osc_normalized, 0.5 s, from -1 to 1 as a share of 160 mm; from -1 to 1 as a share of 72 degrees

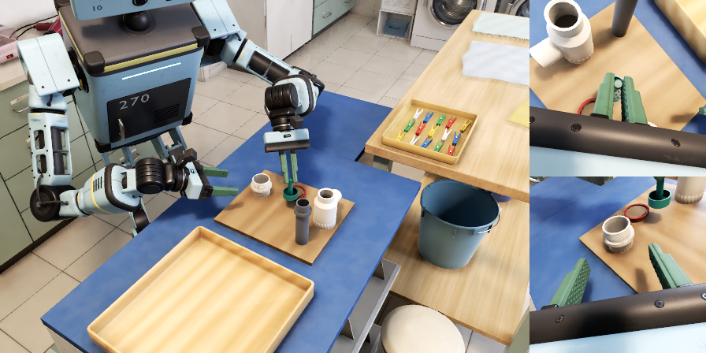R 484 46 77, 19 90 -38, 98 -21 1, 75. L 596 168 108, 58 -28 -77, -45 -90 -1, 11. Base. Camera 1324 -374 829, -66 42 -62, 55 83 -2

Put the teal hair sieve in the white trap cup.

[0.000, 0.000, 0.000, 0.000, 0.000, 0.000, -0.36, -0.471, 0.021, 0.135, -0.001, 0.003, -0.103, 0.86, 0.000, 0.000, 0.000]
